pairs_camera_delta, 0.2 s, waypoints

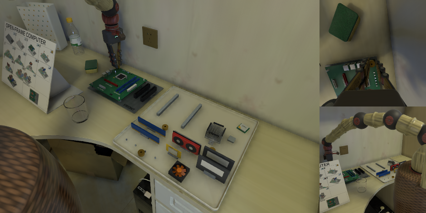R -229 -236 1054, -1 75 66, 70 -46 54, 20. Base. Camera 1379, 0 -73 -68

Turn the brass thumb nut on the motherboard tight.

position x=+1 y=+12 z=+11 rotation rx=+0.8 ry=+0.5 rz=-0.4 grip=+9 | base forward=+0 left=+0 turn_left=+0.0
